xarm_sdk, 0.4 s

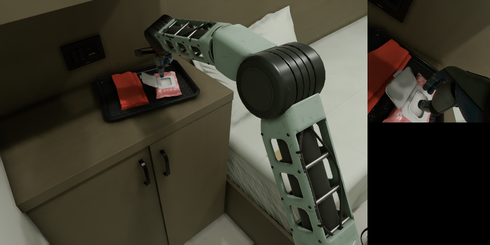R 742 -688 960, 1 -2 -100, 32 -95 2, 20, tips 13 23 105, 20 56 105, 5 56 105, -8 34 56, -18 33 50. Camera 506 140 1481, 15 -73 -67, -99 -15 -5
arm.set_servo_cartesian([741.8, -687.8, 960.1, 179.1, 0.0, 18.8])
arm.set_gripper_position(209)
arm.move_thumb(12.8, 23.4, 104.5)
arm.move_index(19.6, 55.6, 105.5)
arm.move_middle(5.3, 56.0, 105.2)
arm.move_ring(-8.0, 33.9, 55.6)
arm.move_little(-17.7, 33.2, 49.8)

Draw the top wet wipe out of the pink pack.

arm.set_servo_cartesian([718.4, -693.1, 956.4, 179.2, 0.0, 18.7])
arm.set_gripper_position(221)
arm.move_thumb(12.9, 22.3, 104.8)
arm.move_index(19.7, 56.0, 105.6)
arm.move_middle(5.3, 55.7, 105.2)
arm.move_ring(-8.0, 33.9, 55.8)
arm.move_little(-17.5, 33.3, 50.1)
